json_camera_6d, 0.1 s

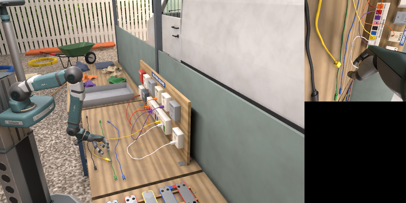R -294 308 1551, 57 77 -28, 72 -31 63, 15, tips 15 26 125, 15 68 125, 6 44 74. Base. Camera 964, -4 -91 -40
{"arm": {"position": [-0.294, 0.308, 1.551], "rotation": [-0.397, 0.561, 0.726, 0.716, -0.306, 0.628], "gripper": 0.015, "thumb": [0.015, 0.026, 0.125], "index": [0.015, 0.068, 0.125], "middle": [0.006, 0.044, 0.074]}, "base": [0.000, 0.000, 0.000]}

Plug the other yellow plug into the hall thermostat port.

{"arm": {"position": [-0.293, 0.331, 1.559], "rotation": [-0.397, 0.561, 0.726, 0.716, -0.306, 0.628], "gripper": 0.015, "thumb": [0.015, 0.025, 0.125], "index": [0.015, 0.068, 0.125], "middle": [0.006, 0.043, 0.074]}, "base": [0.000, 0.000, 0.000]}
